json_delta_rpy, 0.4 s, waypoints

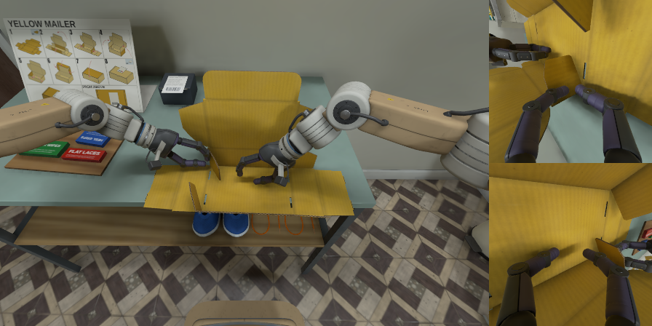R 456 -14 31, 8 57 -82, 10 81 57, 37, tips 0 -26 145, 0 28 147. L 505 115 46, 4 -79 -61, -3 61 -79, 9, tips 0 16 146, 0 -10 145. Base. Head 0 50. Camera 102 2 516, 64 0 -77, 0 -100 0

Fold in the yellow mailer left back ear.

{"right": {"position": {"x": -2.3, "y": -2.6, "z": -9.4}, "rotation": {"roll": -0.2, "pitch": 0.4, "yaw": 0.4}, "grip": 0.48, "thumb": {"thumb_x": 0.0, "thumb_y": -23.9, "thumb_z": 2.9}, "index": {"index_x": 0.0, "index_y": -0.7, "index_z": -0.1}}, "left": {"position": {"x": 6.3, "y": -23.3, "z": -3.0}, "rotation": {"roll": 0.0, "pitch": -0.1, "yaw": 0.1}, "grip": 0.14, "thumb": {"thumb_x": 0.0, "thumb_y": 0.1, "thumb_z": 0.0}, "index": {"index_x": 0.0, "index_y": -9.0, "index_z": 3.0}}, "base": {"forward": -0.2, "left": -0.1, "turn_left": 0.0}, "head": {"pan": -0.7, "tilt": 0.0}}
